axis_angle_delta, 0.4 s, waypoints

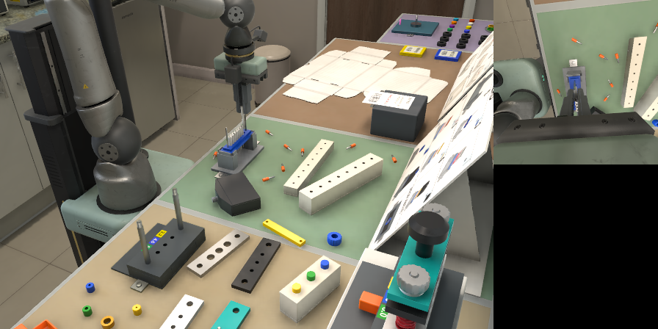R 312 148 122, 1 0 -100, 100 -2 1, 7. Camera 824 -751 623, -42 73 -54, 88 46 -6

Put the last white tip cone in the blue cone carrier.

position: -0.1 0.1 -0.7; rotation: 0.00 0.96 -0.30 0.3; gripper: 0.4
